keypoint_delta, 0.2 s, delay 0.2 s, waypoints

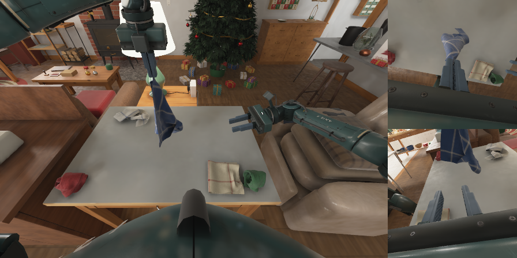R 154 379 400, -96 27 -8, -8 1 100, 36. L -126 185 430, 0 99 11, 100 0 1, 2. Base. Head 0 45. Camera 1320, 0 71 71, 100 0 0

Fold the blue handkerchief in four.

L502477498504502487495502487 B500501500 E500501
